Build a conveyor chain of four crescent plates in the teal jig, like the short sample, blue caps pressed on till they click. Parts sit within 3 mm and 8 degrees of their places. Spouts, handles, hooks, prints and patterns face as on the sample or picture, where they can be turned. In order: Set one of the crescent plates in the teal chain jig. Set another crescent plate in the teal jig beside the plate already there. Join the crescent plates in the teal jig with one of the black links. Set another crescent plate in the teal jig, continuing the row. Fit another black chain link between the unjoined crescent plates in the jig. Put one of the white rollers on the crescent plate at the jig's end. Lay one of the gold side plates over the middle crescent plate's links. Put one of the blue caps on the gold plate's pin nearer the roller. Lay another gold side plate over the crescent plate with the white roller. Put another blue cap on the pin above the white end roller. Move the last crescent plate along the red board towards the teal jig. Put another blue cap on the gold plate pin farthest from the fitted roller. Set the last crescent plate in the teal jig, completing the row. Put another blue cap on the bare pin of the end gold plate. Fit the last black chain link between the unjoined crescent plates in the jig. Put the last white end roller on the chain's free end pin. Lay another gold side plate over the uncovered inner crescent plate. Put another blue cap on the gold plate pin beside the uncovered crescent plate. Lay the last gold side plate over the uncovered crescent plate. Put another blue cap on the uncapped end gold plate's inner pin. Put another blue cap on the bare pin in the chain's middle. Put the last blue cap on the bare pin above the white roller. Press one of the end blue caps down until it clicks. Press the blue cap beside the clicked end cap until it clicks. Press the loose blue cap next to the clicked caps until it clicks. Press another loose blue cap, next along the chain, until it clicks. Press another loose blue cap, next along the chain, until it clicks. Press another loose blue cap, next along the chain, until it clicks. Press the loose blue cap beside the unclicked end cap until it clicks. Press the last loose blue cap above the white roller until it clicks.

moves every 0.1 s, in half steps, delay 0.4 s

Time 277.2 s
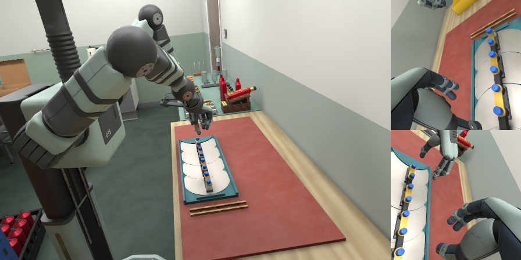C525 R497595450500600500554500584029t512518605i520560605m506560605r491534555e469514369 L491613501499600500430499571065t513501605i516419607m503426606r489435603e457502508

hold
hold
hold
hold
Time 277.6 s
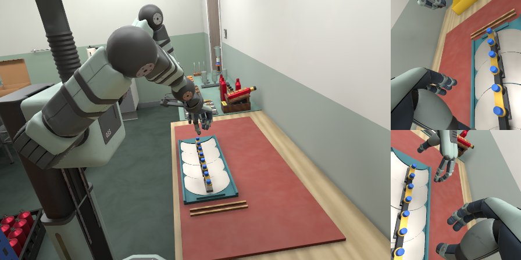C525 R497595450500600500554500584029t512518605i520560605m506560605r491534555e469514369 L491613501499600500430499571081t513510603i517414605m503411605r490411602e457502508

hold
hold
hold
hold
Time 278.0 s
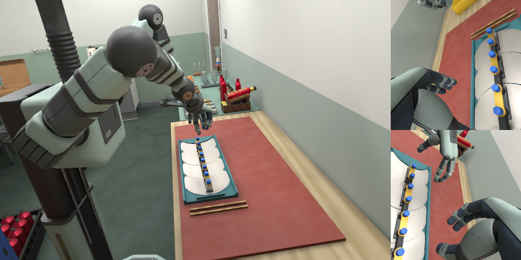C525 R497595450500600500554500584029t512518605i520560605m506560605r491534555e469514369 L491613501499600500430499571081t513511603i517413605m503411605r490410602e457502508

hold
hold
hold
hold
